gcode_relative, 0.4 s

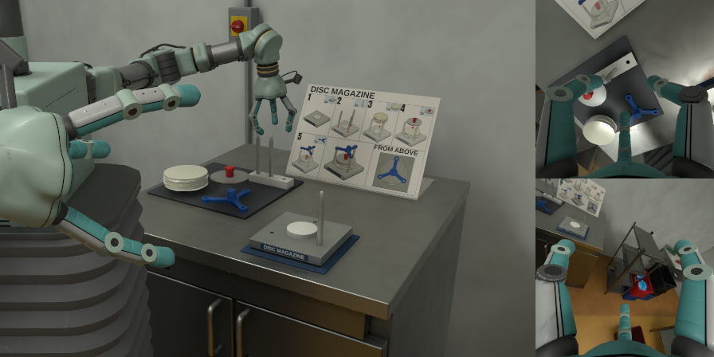R 317 -418 1331, 68 68 -25, 71 -71 1, 142, tips 0 -82 147, 71 41 147, -71 41 147. L 465 630 1095, 12 12 -99, 84 -54 4, 71, tips 0 44 147, 38 -22 147, -37 -22 147. Base. Camera 420 -897 1496, 2 94 -34, 100 -2 1

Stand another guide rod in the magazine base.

T1 G91 G1 X0.0 Y0.3 Z0.1
T2 G91 G1 X-6.6 Y26.3 Z-11.9 A-4.4 B4.5 C-0.2 S71.3
